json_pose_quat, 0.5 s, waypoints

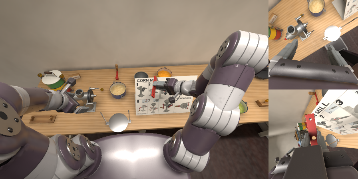R 415 -155 304, 51 70 -50, -12 -52 -85, 25. L 302 257 342, 42 -12 -90, -65 -73 -21, 94. Base. Head -3 56. Camera 13 -4 861, 56 -3 -83, -5 -100 0
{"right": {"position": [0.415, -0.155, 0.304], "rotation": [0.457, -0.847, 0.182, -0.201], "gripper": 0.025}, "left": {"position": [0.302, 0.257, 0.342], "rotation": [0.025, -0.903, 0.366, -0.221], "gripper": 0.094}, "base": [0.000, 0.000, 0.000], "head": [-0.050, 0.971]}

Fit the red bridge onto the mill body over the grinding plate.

{"right": {"position": [0.431, 0.020, 0.297], "rotation": [0.588, -0.788, 0.129, -0.127], "gripper": 0.000}, "left": {"position": [0.302, 0.258, 0.342]}}
